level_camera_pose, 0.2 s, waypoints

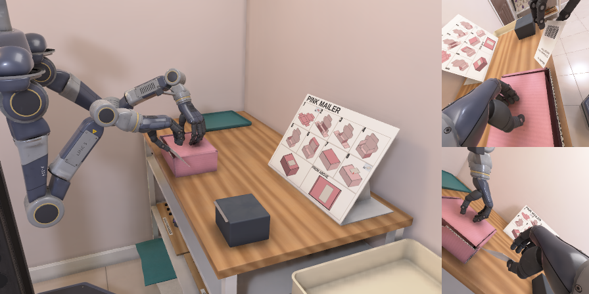R -155 408 1027, 42 89 19, 76 -46 46, 23, tips 15 27 124, 21 64 126, 4 64 125, -12 65 121, -28 67 109. L -126 474 1236, -15 99 -1, -76 -11 64, 32, tips 15 -23 124, 21 -70 126, 4 -71 126, -13 -70 121, -28 -73 109. Base. Camera 1419, 0 38 93, 100 0 0
R461602507542589519576454546023t500500500i500500500m500500500r500500500l500500500 L468618559485599499424489564032t500500500i500500500m500500500r500500500l500500500 B500500500

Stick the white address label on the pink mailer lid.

R463601502532594513580466550023r500499500 L469620559485599499424489564032i500499500m500501500
